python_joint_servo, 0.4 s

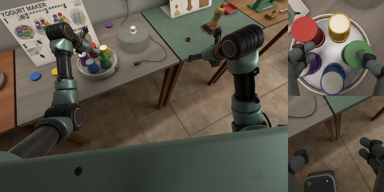R joints 13 28 134 25 -111 115, 488 -310 208, 54 -6 -84, -11 -99 0, 86, tips 0 -52 146, 12 51 147, -12 51 147. L joints 37 2 80 15 -88 61, 688 197 125, 48 -23 -85, -50 -86 -5, 76, tips 0 47 145, 12 -45 146, -12 -46 147. Torso joints 746. Base. Camera 110 -9 639, 47 -5 -88, -12 -99 0
right.servo_j([0.232, 0.495, 2.340, 0.441, -1.940, 2.001])
right.gripper.move(0.086)
right.move_thumb(0.000, -0.052, 0.146)
right.move_index(0.012, 0.051, 0.147)
right.move_middle(-0.012, 0.051, 0.147)
left.servo_j([0.638, 0.033, 1.403, 0.262, -1.535, 1.073])
left.gripper.move(0.076)
left.move_thumb(0.000, 0.047, 0.145)
left.move_index(0.012, -0.045, 0.146)
left.move_middle(-0.012, -0.046, 0.147)
torso.move(0.746)
base.move(0.000, 0.000, 0.000)

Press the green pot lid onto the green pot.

right.servo_j([0.239, 0.493, 2.342, 0.441, -1.948, 2.000])
right.move_thumb(0.000, -0.053, 0.145)
left.servo_j([0.644, 0.019, 1.428, 0.209, -1.576, 1.066])
left.gripper.move(0.086)
left.move_thumb(0.000, 0.053, 0.147)
left.move_index(0.012, -0.052, 0.147)
left.move_middle(-0.012, -0.052, 0.147)
torso.move(0.745)
